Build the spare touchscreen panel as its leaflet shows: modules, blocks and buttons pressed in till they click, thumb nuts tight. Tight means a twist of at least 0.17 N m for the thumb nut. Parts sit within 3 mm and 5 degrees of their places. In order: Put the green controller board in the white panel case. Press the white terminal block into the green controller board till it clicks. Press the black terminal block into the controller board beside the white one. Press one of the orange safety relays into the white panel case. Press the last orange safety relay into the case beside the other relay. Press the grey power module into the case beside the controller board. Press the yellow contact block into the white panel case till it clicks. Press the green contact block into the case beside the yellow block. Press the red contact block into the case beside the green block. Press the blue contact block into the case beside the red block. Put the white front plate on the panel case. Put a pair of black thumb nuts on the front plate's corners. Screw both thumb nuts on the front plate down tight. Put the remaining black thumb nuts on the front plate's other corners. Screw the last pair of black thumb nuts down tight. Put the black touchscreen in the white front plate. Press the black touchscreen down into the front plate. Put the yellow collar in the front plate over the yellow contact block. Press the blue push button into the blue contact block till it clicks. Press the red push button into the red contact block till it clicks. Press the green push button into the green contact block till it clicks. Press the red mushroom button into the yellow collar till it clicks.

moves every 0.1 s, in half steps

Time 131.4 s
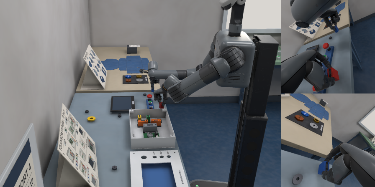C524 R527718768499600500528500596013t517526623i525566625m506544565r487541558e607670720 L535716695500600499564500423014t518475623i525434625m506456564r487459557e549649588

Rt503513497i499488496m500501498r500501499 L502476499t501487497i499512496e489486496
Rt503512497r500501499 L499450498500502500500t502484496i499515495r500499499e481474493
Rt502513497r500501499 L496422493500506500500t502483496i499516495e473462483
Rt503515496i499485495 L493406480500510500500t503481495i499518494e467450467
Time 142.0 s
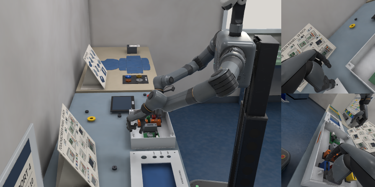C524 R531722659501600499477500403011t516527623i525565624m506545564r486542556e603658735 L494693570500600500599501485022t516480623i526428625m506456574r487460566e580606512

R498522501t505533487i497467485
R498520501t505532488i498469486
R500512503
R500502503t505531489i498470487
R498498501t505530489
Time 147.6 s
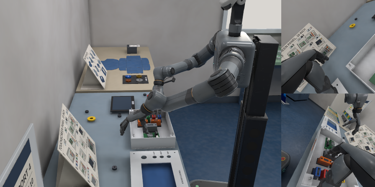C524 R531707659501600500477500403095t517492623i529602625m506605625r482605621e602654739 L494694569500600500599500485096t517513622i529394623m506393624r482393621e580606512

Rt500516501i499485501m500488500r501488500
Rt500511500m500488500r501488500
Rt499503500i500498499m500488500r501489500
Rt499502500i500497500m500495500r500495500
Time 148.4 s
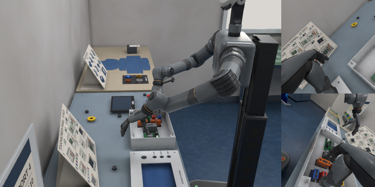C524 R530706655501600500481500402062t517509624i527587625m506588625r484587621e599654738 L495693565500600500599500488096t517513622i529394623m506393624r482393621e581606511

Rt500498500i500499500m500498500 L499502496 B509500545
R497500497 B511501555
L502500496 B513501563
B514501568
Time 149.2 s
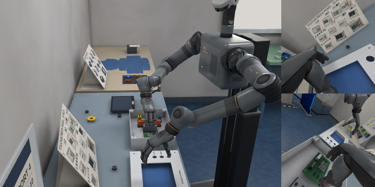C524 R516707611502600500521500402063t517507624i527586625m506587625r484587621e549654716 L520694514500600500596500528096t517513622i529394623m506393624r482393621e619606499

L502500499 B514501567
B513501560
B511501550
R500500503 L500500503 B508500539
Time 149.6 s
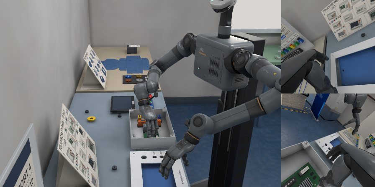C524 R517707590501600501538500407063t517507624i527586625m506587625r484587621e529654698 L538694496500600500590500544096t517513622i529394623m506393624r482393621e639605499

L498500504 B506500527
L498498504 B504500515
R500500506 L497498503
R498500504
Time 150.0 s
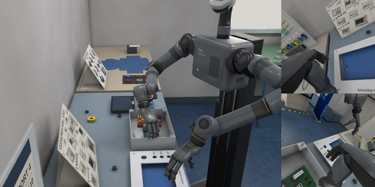C524 R517707586501600501541500409063t517507624i527586625m506587625r484587621e524654693 L541694492500600500588500548096t517513622i529394623m506393624r482393621e644606499

hold
hold
hold
R505506475503502500500 L499494498502512499500t500498501i500502501m500503500r500502500
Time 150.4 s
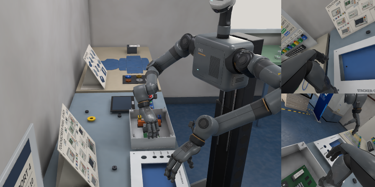C524 R517707586501600501541500409063t517507624i527586625m506587625r484587621e524654693 L541694493500600500589500547096t517513622i529394623m506393624r482393621e644606499

R511512444508508504500 L497486497502526496500t500493502i499507501m500508500r501508500
R516516413523522509500 L491486492504542492500t500489502i499511501m500512500r501512500
R519520392537534513500 L484494490505554488500t500486501i499512500m500512500r501512500
R522522380543540514500 L480506488503558487500t500490500i499512500m500512500r501512500
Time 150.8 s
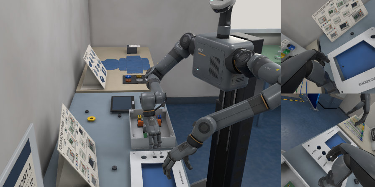C524 R520711567497597522523522405063t517507624i527586625m506587625r484587621e522658671 L539691491507600501599493514079t517501624i528407625m506406624r483406621e640602498

R522522383543538511500 L478518490500558487500i499505500m500505500r500505500
R517516405530526508500 L481524493500558487500i500504500m500505500r500505500
R513510434512512505500 L482524497498560488500t499497498r500502500
R507506468503506503500 L482522500498560488500t500495501i499507500m500505500
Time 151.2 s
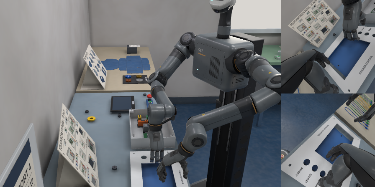C524 R524714548498591541506541409063t517507624i527586625m506587625r484587621e525655641 L535697488515599495594484471066t517495624i527413625m506413624r484412621e629605497

L483522499497558490500t500499500i500501500m500501500
L482524497494558490500t500499500
R500500500 L483526496492558491500
L485526494492560491500
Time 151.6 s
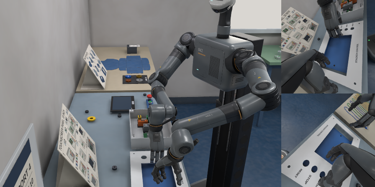C524 R524714548498591541505541409063t517507624i527586625m506587625r484587621e526655640 L531703487518597483571475434064t517493624i527414625m506413624r484413621e616613497

L486526493491560492500e439524512
L486526493489558493500
L486526496488556495500
L487526497488558495500
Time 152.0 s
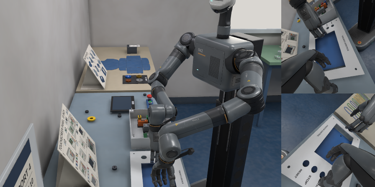C524 R524714548497591541505541409063t517507624i527586625m506587625r484587621e526655640 L528709485512594468534466412064t517493624i527414625m506413624r484413621e605618500

L488524495489556496500
L489520493492546499500
L492516496493532501500
L497508500494516500500
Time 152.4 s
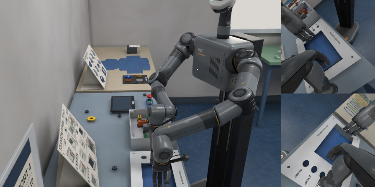C524 R524714548497591541505541409063t517507624i527586625m506587625r484587621e526655640 L525713484502592460506460408064t517493624i527414625m506413624r484413621e598622503

L500502500497504500500
hold
hold
R499514498 L501514502
R497528497 L500528503
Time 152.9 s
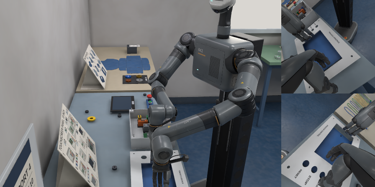C524 R524715548498591541505541409063t517507624i527586625m506587625r484587621e526655639 L525714484502591460505460409064t517493624i527414625m506413624r484413621e598623504

R499534498 L500534503e485512510
R499532498 L498530501
R500526500 L498524501
R500518503 L502518499
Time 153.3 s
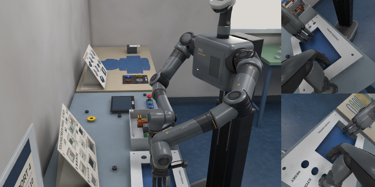C524 R524722548498591541505541409063t517507624i527586625m506587625r484587621e528656638 L525721484502591460505460409064t517493624i527414625m506413624r484413621e595626506

R500508513 L502508490
R498502523 L503502479
R498500523 L502500477
R499500517 L500498484
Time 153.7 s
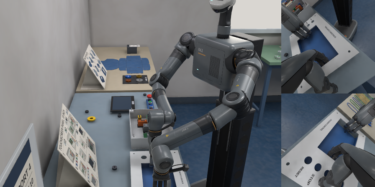C524 R523723551497591541505541409063t517507624i527586625m506587625r484587621e527657642 L526722481502591460505460409064t517493624i527414625m506413624r484413621e594627507

R501496510 L499494493
R501488502 L500490497
R500482500 L500482500
R500474500 L500474500
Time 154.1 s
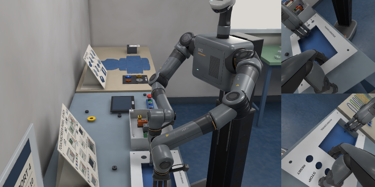C524 R523722552498591541505541409064t517507624i527588625m506587625r484588621e527658643 L525720480502591460505460409065t517493624i527412624m506413624r484412621e594626506

R501466502 L502468499r500501500
R501464502r500498500 L502466499
R501478502 L502476499
Ri500497500r500497500 Li500502501
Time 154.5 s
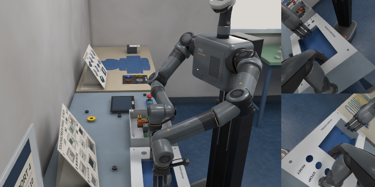C524 R523716553498591541505541409064t517507624i527588625m506587625r484589621e525656644 L525714480502591459505459409065t517493624i527412624m506413624r484412621e596623504

R500498500 Li500503501
Lr500502500
Ri500496500r500496500 Li500504500
hold
R501496502 Li500504500
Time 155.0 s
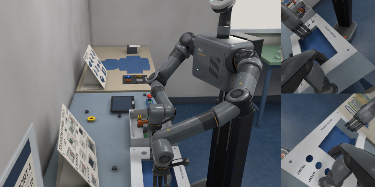C524 R523716552498591541505541409063t517507624i527588625m506587625r484588621e525656644 L525714480502591460505460409064t517493624i527412625m506413624r484412621e596623504

R500490503e497492503 L500490500r500502500e496488501
R500476503r500496500e497478503 L500476500e496474501
R501462502i500496500e498464501 L502462499i500504500e498464501
R501450502e498458501 L503452500e502456499
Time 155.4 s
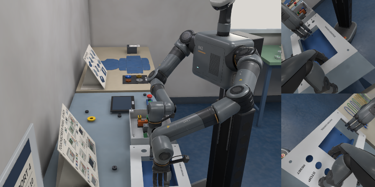C524 R523711552498591541505541409063t517507624i527587625m506587625r484588621e525652644 L525710480502591460505460409064t517493624i527413625m506413624r484413621e596618504

R501444502e498458501 L503446500500500500500e503452497
R501448502e498460501 L502448499e502456499
R501456502e498460501 L500456497e500460500
R498460501e500460503 L502462499e500462500
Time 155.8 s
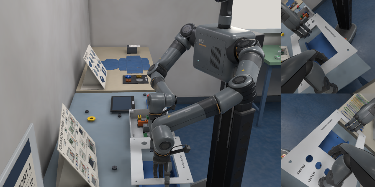C524 R523700552498591541505541409063t517507624i527587625m506587625r484587621e525642644 L525699480502591460505460409064t517493624i527413625m506413624r484413621e596608504

R500460503r500496499e500460503 L502460499e500460500
R501458502e500460503 L502456499e500458500
R501458502e501460502 L502458499e500460500
R501462502e501460502 L502462499e497462503
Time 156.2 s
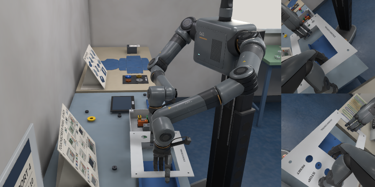C524 R523692552498591541505541409063t517507624i527587625m506587625r484586620e525633644 L525690480502591460505460409064t517493624i527413625m506413624r484414621e596599504

R501472502r500497500e501466502 L502474499e495468504
Re501482502
hold
Rr500498501 Lr500501500
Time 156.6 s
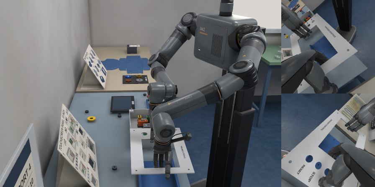C524 R523688552498591541505541409063t517507624i527587625m506587625r484586620e525629643 L525687480502592460505460409064t517493624i527413625m506413624r484414621e596595505

Lr500500499
R500496503 L502496499r500499500
hold
Li500503500
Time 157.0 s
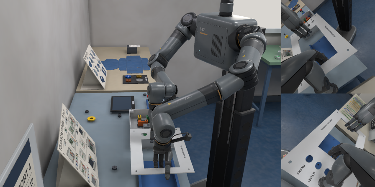C524 R523688552498591541505541409063t517507624i527587625m506587625r484587621e525629644 L525687480502592460505460409064t517493624i527413625m506413624r484412621e596595505

Lr500501500
R501498504 L501498502
R500498521r500497499 L500498518
R498496544 L501498541r500502500
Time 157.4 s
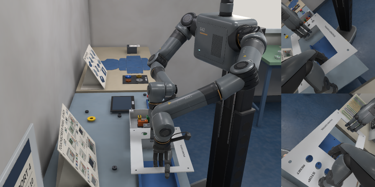C524 R523688555498591541505541409063t517507624i527587625m506587625r484587621e525629645 L525687483502592460505460409064t517493624i527413625m506413624r484412621e596595504

R497496571 L500496568
R498496591i500498501 L498496588
R497498599 L497496596
R496498598 L497498593
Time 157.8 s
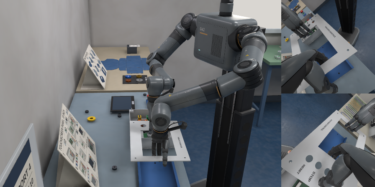C524 R522688574497591540505540409064t517507624i527588625m506587625r484587621e523632663 L524687502502591459505459409064t517493624i527413625m506413624r484413621e599594503

R495498593i500496500 L498500591e497492500
R496498592r500497500 L498500591500500500500
R497498593 L497498593i500504500
R496498595 L499498595i500505500
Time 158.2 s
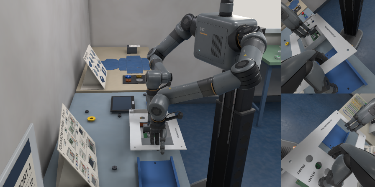C524 R521688595497591540505540409063t517507624i527587625m506587625r484587621e525631684 L523687522502591459505459409064t517493624i527413624m506413624r484413621e597593503

R496498595502498499500 L497498593
R496498595 L496498595r500500501
R496498595i500496500r500497501 L497500593
R493498595i500495499 L499500592
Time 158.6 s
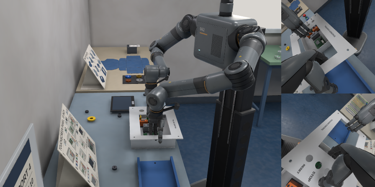C524 R520688616498591541506541409063t517507624i527587625m506587625r484587621e529624703 L522687543502591460505460409064t517493624i527413624m506413624r484413622e593596506

R493498595 L499500592502498499500e468512521
R494498596502500499500 L499500595r500501499e464510525
R496498595 L497500593i500504501
R495500593 L497500593
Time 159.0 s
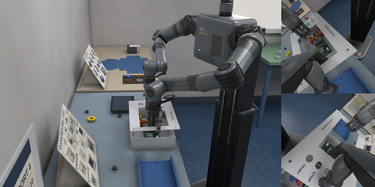C524 R519688636498591541507541409063t517507624i527586624m506587625r484587622e534611720 L521687564504592460506460409064t517493624i527413625m506413624r484413621e585599512

R495506593502500499500r500497499 L499506592
R494518589i500497501 L500518587
R494544570 L500546568502498499500
R496566551500500500500 L500568547
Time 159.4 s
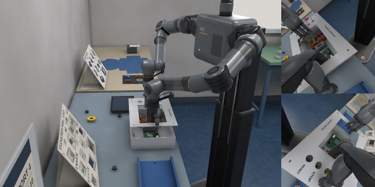C524 R518695653499591542507542409063t517507624i527587625m506587625r484587621e539598729 L521694581505592461506460408064t517493624i527413625m506413624r484413621e578606521

R496564527i500497500 L499566524
R498548507500500500500 L502550506
R500526500 L503528497
Li500505500
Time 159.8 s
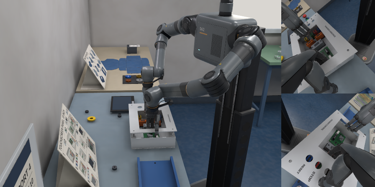C524 R518703655499591542508542410063t517507624i527587625m506587625r484587621e541603728 L521703583505592461506461408064t517493624i527413625m506413624r484413621e577612526

hold
R498500501r500498500
hold
R497502500i500496500 L500502497
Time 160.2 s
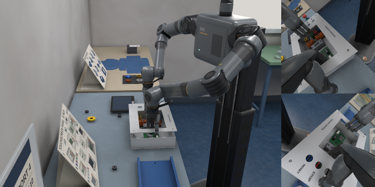C524 R518704656499591542508542410063t517507624i527587625m506587625r484587621e541603728 L521703583505592461507461408064t517493624i527414625m506413624r484413621e577612526

R497510500500498503500 L502512496500500503500
R496518498501498504500 L503520497
R497518500 L505518496500498503500
R497514500498500501500 L503514497i500503500e498500501
